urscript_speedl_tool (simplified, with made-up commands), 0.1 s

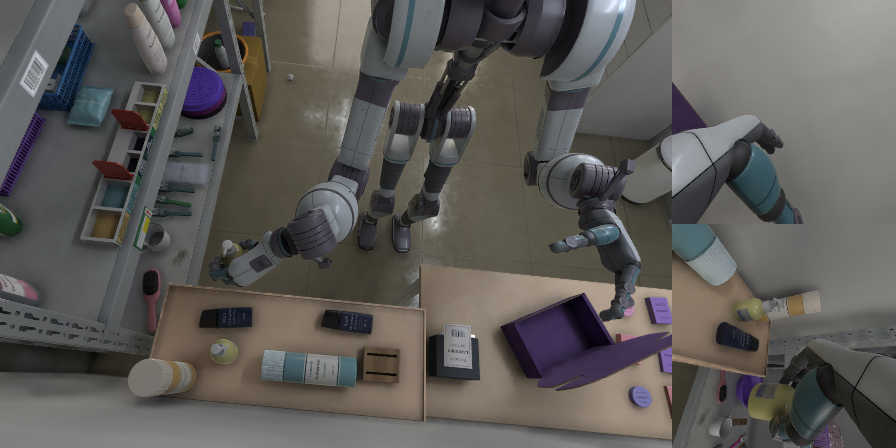R -194 902 265, -55 71 44, -66 -6 -75, 47, tips 21 23 153, 30 91 155, 6 90 154. L 493 666 166, -81 -15 -57, -57 -4 82, 119, tips 21 13 152, 30 -130 154, 6 -130 154. Base. Camera 1045, 5 93 36, 100 -6 0

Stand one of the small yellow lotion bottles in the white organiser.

right: speedl(in_tool([-0.187, -0.078, 0.124, -0.40, 0.00, -0.30]), a=5)
right: rq_move(187)
right: set_thumb([0.000, 0.000, 0.000])
right: set_index([0.000, 0.000, 0.000])
right: set_middle([0.000, 0.000, 0.000])
left: speedl(in_tool([0.000, 0.000, 0.000, 0.00, 0.00, 0.00]), a=5)
left: rq_move(0)
left: set_thumb([0.000, 0.000, 0.000])
left: set_index([0.000, 0.000, 0.000])
left: set_middle([0.000, 0.000, 0.000])
set_base([0.000, 0.000, 0.00])
